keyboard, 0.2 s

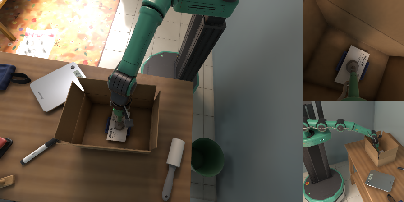R -91 663 155, -13 96 -26, -89 -23 -39, 0. Camera 673, 7 92 39, 100 -8 0

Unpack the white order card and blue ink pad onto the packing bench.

> d1 r1 w1
